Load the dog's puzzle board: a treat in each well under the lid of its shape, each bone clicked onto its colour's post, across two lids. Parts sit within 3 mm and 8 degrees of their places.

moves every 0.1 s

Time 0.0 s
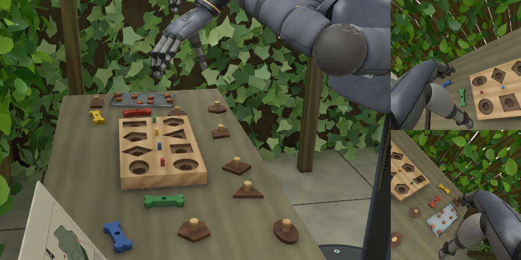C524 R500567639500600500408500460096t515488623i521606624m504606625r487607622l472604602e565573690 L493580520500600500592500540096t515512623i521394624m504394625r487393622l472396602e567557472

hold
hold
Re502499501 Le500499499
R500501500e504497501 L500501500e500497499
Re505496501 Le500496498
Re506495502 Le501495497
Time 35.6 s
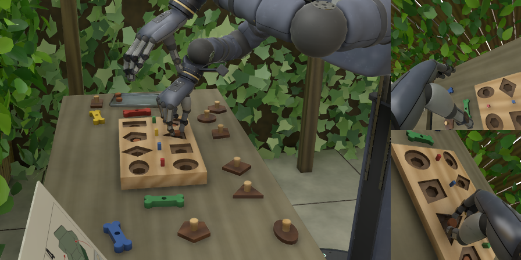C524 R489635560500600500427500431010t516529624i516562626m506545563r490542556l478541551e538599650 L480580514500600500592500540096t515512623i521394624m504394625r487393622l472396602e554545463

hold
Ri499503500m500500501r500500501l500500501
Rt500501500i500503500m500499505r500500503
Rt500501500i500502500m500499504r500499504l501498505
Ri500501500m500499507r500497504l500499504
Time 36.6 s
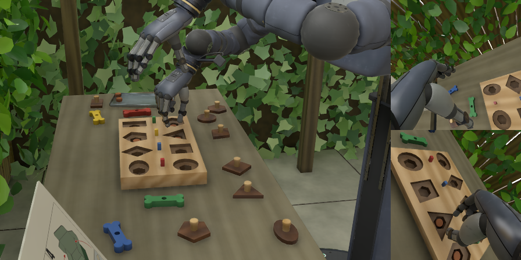C524 R487629565500600500425500434016t515525624i515569625m507543572r490539564l478540558e536596652 L483578506500600500592500539096t515512623i521394624m504394625r487393622l472396602e558545457

R478489540500507500500m500500502 L520497458
R474494546500509500500t500499500r500501502l501499502 L523498454500501500500e533500464
R473497548500509500500 L524499452500502500500
R473498548500509500500 L523499452
R473498548500509500500 L523499452500501499500
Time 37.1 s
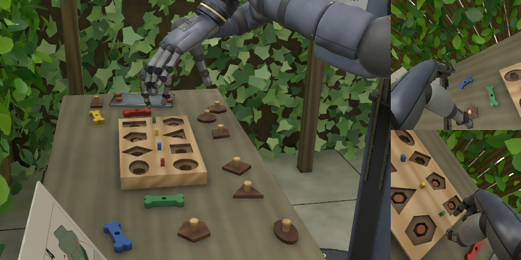C524 R473626590500600500416500446017t515524624i515569626m507543574r491540566l479539560e540583667 L495577480499600500593500537096t515512623i521394624m504394625r487393622l472396602e576547438

R473500548500509500500 L523500452500501499500
R473500548500509500500 L523500452500501500500e541499478
R473500548500509500500 L523500452500501500500e543499480
R473500548501509501500 L523501452500501500500e543500483
R473501548501510501500 L523502453500502500500e542500486
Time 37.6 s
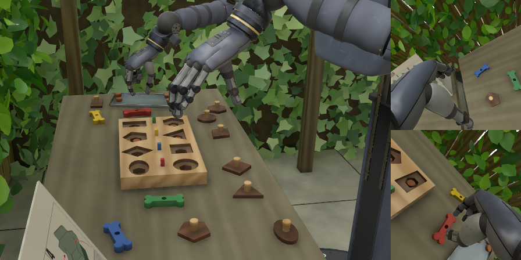C524 R458626616500600500408500461017t515524624i515569626m507543574r491540566l479539560e543571675 L508577454500600500594500534096t515512623i521394624m504394625r487393622l472396602e598547426

R473500548500510500500 L521501456
R473500547500509500500 L519502460500501499500
R473501548501509500500 L515503468500501499500
R473503547501509500500 L512504475500501500500
R475505544500509500500 L508505482
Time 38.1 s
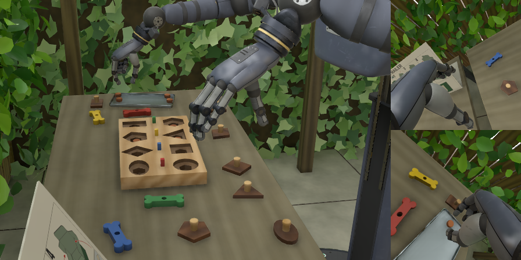C524 R444627642501600500402500478017t515524624i515569626m507543574r491540566l479539560e542569675 L516579436500600500595500532096t515512623i521394624m504394625r487393622l472396602e615548422

R478507539500509501500 L505505489500501500500
R482509532501509501500
R486511524501509500500
R491511515500507500500 L500500500
R496510507500504500500
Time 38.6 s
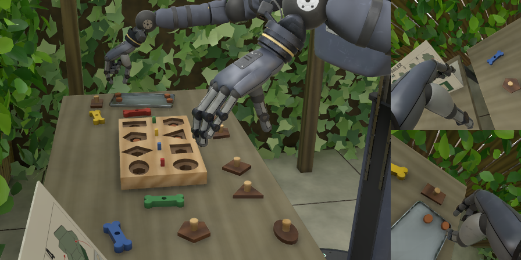C524 R436632656500600499400500493017t515524624i515569626m507543574r491540566l479539560e539574671 L517580434500600500595500531096t515512623i521394624m504394625r487393622l472396602e617548422

R499505503501502501500
hold
hold
R500500500
R500502500
R501511500
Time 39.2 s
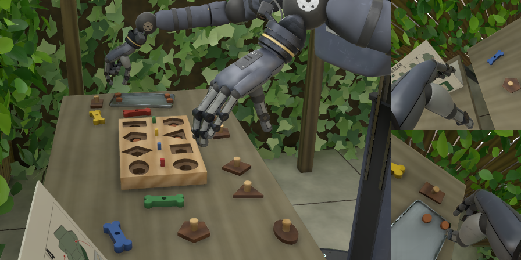C524 R436633656500600500400500494017t515524624i515569626m507543574r491540566l479539560e539575671 L517580434500600500595500532096t515512623i521394624m504394625r487393622l472396602e617548422

R502519500
R501518500
R501512500
R504506501
R508502501
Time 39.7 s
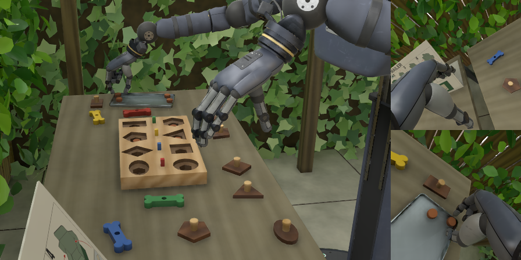C524 R437641657500600500400500494017t515524624i515569626m507543574r491540566l479539560e539578669 L517580434500600500595500532096t515512623i521394624m504394625r487393622l472396602e617548422

R509499501
R509499500
R510500500
R509500501
R502499500 L500500500
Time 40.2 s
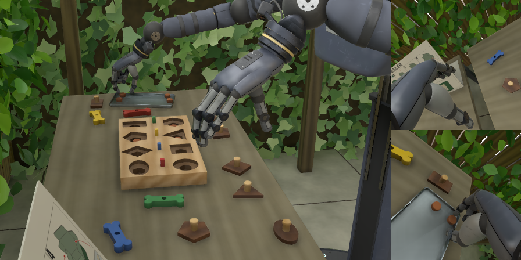C524 R442641657499600500400499494017t515524624i515569626m507543574r491540566l479539560e543575673 L517580434500600500595500532096t515512623i521394624m504394625r487393622l472396602e617548422

R496499499
R496500499500500499500
hold
hold
hold
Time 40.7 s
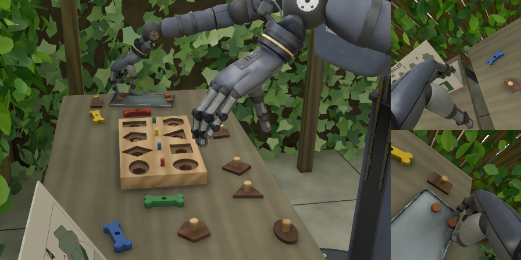C524 R441640657500600500400500494017t515524624i515569626m507543574r491540566l479539560e542576672 L517580434500600500595500532096t515512623i521394624m504394625r487393622l472396602e617548422

R500502501
R500505501t500504500i500495500
R500505500
R500503500t500504500i500494500
Rt500504500i500494500
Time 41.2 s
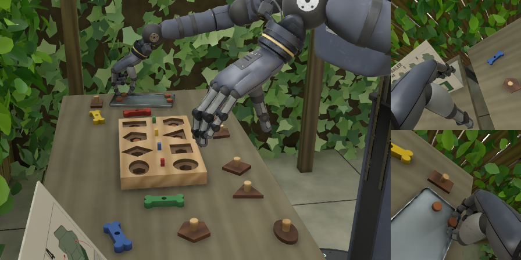C524 R441642657500600500400500494011t515528624i515565626m507543574r491540566l479539560e542577672 L517580434500600500595500532096t515512623i521394624m504394625r487393622l472396602e617548422

Rt500504500i500494500
R500500500i501494500
Ri500496499
R500499500t500506498i501493497m500500498r500500498l500500498
R501492499t501511497i502489496m500500497r500500497
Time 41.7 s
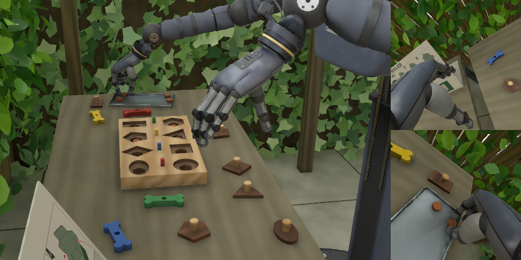C524 R441642657500600500400500494008t515529625i515560626m507543574r491540566l479539560e542577672 L517580434500600500595500532096t515512623i521394624m504394625r487393622l472396602e617548422

R501484496m500500497l501500497
R503479484500498500500t502512497i502489497m500500497r500500497
R506478470500497500500t501512497m500500497r500500497l501501497
R509482459500496500500m500500497
R510488452500496500500m500500497r499500497l500500498
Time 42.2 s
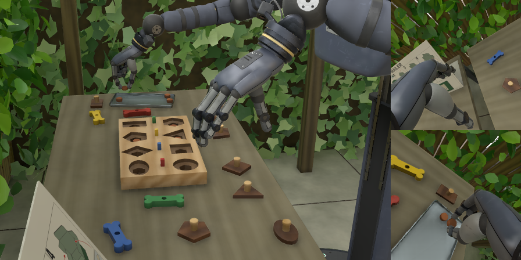C524 R443633648500600500400500491006t515530624i516560626m507544569r491540561l479540556e543573674 L517580434500600500595500532096t515512623i521394624m504394625r487393622l472396602e617548422

R511494448499496500500m500500497r499500497l500500498
R511497447499496500500
R511498448500495500500m500500497r500501498l500501498
R511499448500495500500
R511500448500496499500
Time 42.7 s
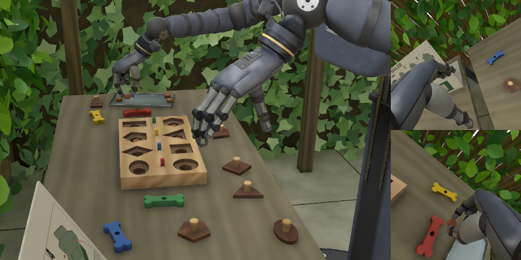C524 R449630617500600500402500482006t515531624i516560626m507544565r490541558l479541553e539581668 L517580434500600500595500532096t515512623i521394624m504394625r487393622l472396602e617548422

R511500448500496499500m500501498r500501499l500501499
R510500448500496500500
R511500447499496500500
R511500447499495500500t502511496r500501499l500501499e487515472
R511500448500495500500
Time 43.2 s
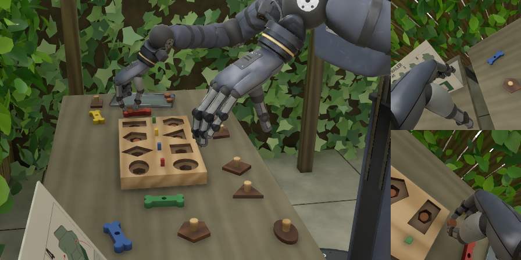C524 R454630588500600500403500474007t515531624i516560626m507545563r490542557l478542551e533591653 L517580434500600500595500532096t515512623i521394624m504394625r487393622l472396602e617548422

R511500448500496500500
R511500448500496500500
R511500448500496500500
R511500448500496500500
R511500448500496500500
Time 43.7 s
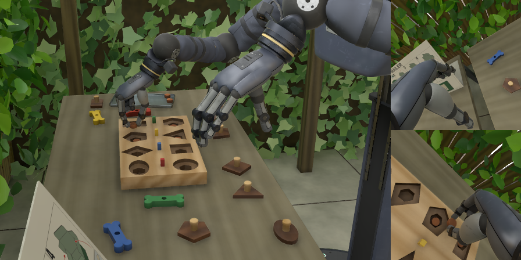C524 R460630559500600500406500467007t516531624i516560626m507545563r490542556l478542551e526599634 L517580434500600500595500532096t515512623i521394624m504394625r487393622l472396602e617548422

R511500449500496500500
R510501453500496500500
R508503459499496501500
R506509471
R504515483500499500500
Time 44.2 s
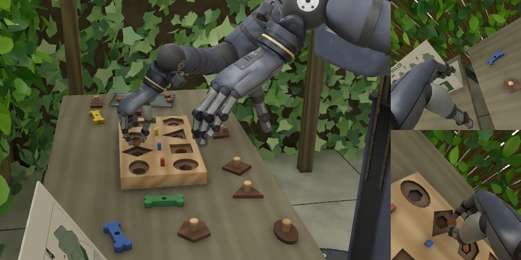C524 R464632536500600500408500461007t516531624i516560626m507545563r490542556l478542551e524602616 L517580434500600500595500532096t515512623i521394624m504394625r487393622l472396602e617548422

R502514493
R501511498
hold
R500502501
hold
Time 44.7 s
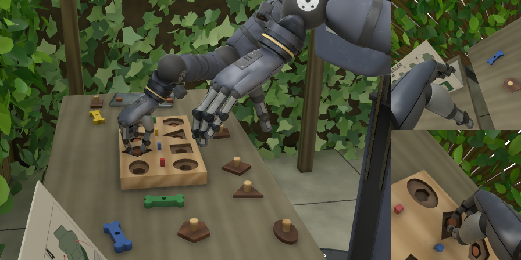C524 R465637534500600500408500460007t516531624i516560626m507545563r490542556l478542551e525603614 L517580434500600500595500532096t515512623i521394624m504394625r487393622l472396602e617548422

hold
R499500500t501508498i501491497r500501500
Rt500503499i500497499
R499499500t500499500i500501500r500499500
Rt500498500i500502500r500499500
Rt500497500i500503500
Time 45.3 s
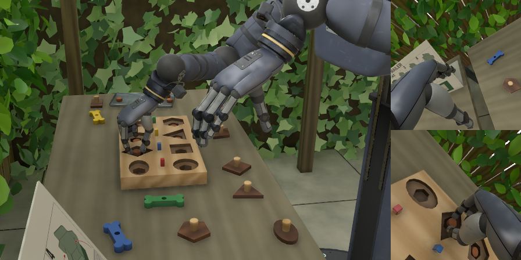C524 R464637534500600500408500460009t516529624i516562626m507545563r490542556l478542551e525603614 L517580434500600500595500532096t515512623i521394624m504394625r487393622l472396602e617548422

R500500500t500497500i500503500
Ri500503500m500500501
Rt500500501i500504499m500500502r500499504l500500503
Rm500498507l500499504
Ri499502500m499499509r500499507l501497506
